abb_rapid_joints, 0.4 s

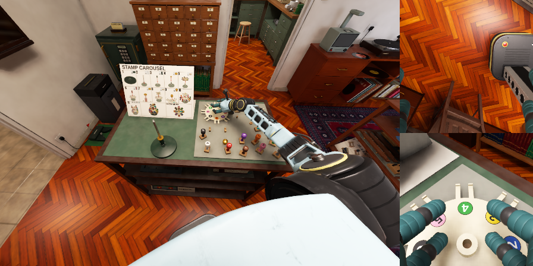R joints 20 43 -16 72 67 -34 64, 646 -403 71, 80 19 -57, 23 -97 0, 37, tips 19 -27 131, 19 27 131, -19 27 131, -19 -27 131. L joints 37 130 -21 113 -53 97 -85, 292 449 399, 0 0 -100, 0 -100 0, 112, tips 19 66 131, 19 -66 131, -19 -66 131, -19 66 131. Torso joints 750. Base. Head -26 52. Camera 119 -32 622, 55 -27 -79, -44 -90 0
T_ROB_R: MoveAbsJ [20.4,43.3,-15.9,72.1,66.9,-34.4,63.6], vmax, fine, tool0;
T_ROB_R: g_MoveTo 37.2;
T_ROB_R: Set_thumb [18.7,-26.7,131.5];
T_ROB_R: Set_index [18.6,26.7,130.9];
T_ROB_R: Set_middle [-18.6,27.0,131.5];
T_ROB_R: Set_ring [-18.6,-27.0,131.5];
T_ROB_L: MoveAbsJ [37.2,129.7,-21.1,113.1,-52.8,96.9,-84.9], vmax, fine, tool0;
T_ROB_L: g_MoveTo 111.7;
T_ROB_L: Set_thumb [18.6,66.1,131.0];
T_ROB_L: Set_index [18.6,-66.1,131.0];
T_ROB_L: Set_middle [-18.6,-66.1,131.0];
T_ROB_L: Set_ring [-18.6,66.1,131.0];
Set_torso [749.6];
Set_base [0.0,0.0,0.0];
Set_head [-25.9,52.5];

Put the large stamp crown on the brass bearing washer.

T_ROB_R: MoveAbsJ [20.5,41.4,-16.3,68.5,68.9,-32.3,59.2], vmax, fine, tool0;
T_ROB_R: Set_thumb [18.7,-26.3,131.3];
T_ROB_R: Set_index [18.6,26.6,131.4];
T_ROB_R: Set_middle [-18.6,26.9,131.5];
T_ROB_R: Set_ring [-18.6,-26.9,131.5];
